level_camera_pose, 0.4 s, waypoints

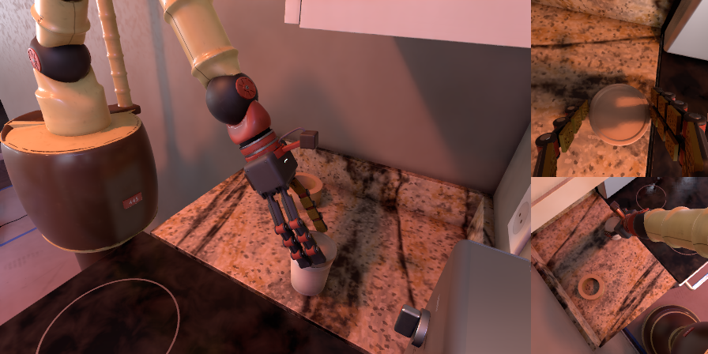R 98 365 403, 53 81 -26, -33 -9 -94, 85. Camera 474, 2 51 86, 100 -3 0
R524591351553581474467491406085

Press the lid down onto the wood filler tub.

R524593351553581474467491406066
